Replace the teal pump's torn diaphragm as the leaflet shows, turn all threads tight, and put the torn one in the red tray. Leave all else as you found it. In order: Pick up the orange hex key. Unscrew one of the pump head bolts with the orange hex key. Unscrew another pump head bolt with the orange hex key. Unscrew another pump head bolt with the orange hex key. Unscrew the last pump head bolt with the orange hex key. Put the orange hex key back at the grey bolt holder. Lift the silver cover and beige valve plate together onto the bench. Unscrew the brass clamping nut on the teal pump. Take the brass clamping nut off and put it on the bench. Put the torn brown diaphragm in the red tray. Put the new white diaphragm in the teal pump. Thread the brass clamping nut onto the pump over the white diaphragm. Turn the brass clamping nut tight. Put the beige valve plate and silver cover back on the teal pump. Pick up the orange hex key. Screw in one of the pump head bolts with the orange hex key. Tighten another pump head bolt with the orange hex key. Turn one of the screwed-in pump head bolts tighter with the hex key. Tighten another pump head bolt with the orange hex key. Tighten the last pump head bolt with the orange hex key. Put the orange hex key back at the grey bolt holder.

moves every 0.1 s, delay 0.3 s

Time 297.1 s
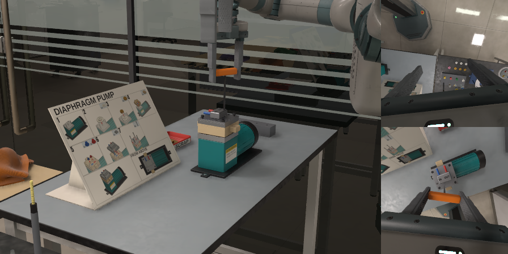C516 R527579656500600500583500555079e577528723 L513523478500600500476500403128e579467426

R482509515501446501500
R493503505501435501500e498501499
R499499501501429501500e498499499
R502499500500428501500
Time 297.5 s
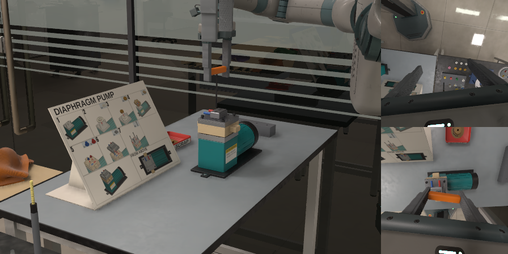C516 R519583668501600500556500583079e581530725 L512523478500600500476500403128e579467426

R502499500500427500500
R501500500500428500500
R500500500500428500500
R501499500500428500500e499499499
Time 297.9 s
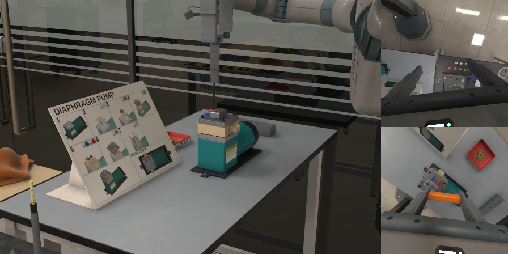C516 R519583669499600500481500598079e581530725 L513523478500600500476500403128e580467426

R501499500500427500500 Le498499501
R502499500500427500500e500499500
R502500500501427500500
R501498500501427500500
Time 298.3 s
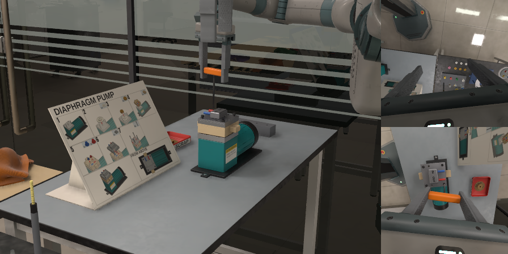C516 R519582669500600500416500555079e581531725 L512523478500600500476500403128e579466426

R501499500501427500500
R501499500500427500500
R501499500500427500500
R501499500500427500500e498499499
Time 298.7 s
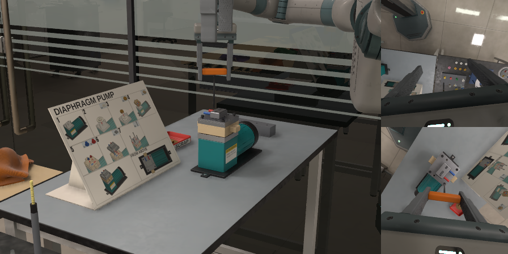C516 R519583669500600500403500477079e581531725 L513523478500600500476500403128e579466426

R501499501501427500500
R501499500501428500500
R501499500500428500500
R501499500500427500500
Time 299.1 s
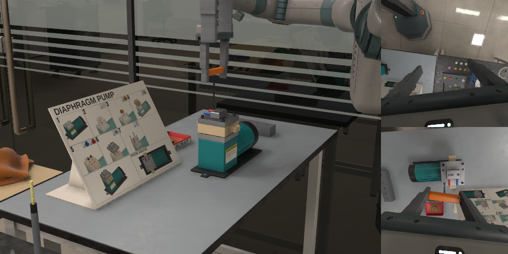C516 R519583669500600500449500414079e581531725 L513523478500600500476500403128e579467426

R501499500500431500500
R501499500501449500500
Re499498500
hold
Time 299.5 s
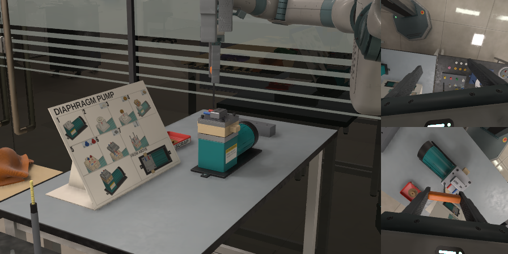C516 R519583669500600500525500403079e581532725 L513523478500600500476500403128e579467426

R501499500500496500500
hold
hold
hold
